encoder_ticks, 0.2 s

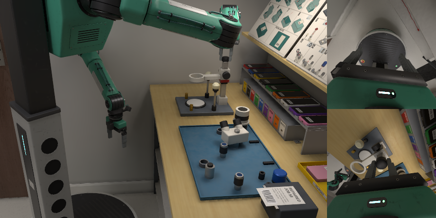R joints 70 32 -71 72 70 -92 8, 717 -239 1057, 2 -1 -100, 49 -87 2, 33. L joints 38 18 -115 88 32 -60 99, 269 46 652, 0 0 -100, 0 -100 0, 110. Torso joints 812. Base. Camera -518 -1132 1494, 62 66 -43, 73 -68 2
2846,2409,1239,2871,2845,1005,2136,33,2484,2249,741,3045,2417,1370,3175,110,812,0,0,2048

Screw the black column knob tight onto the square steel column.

2839,2405,1257,2868,2837,990,2468,29,2485,2250,741,3047,2416,1369,3176,110,811,0,0,2048
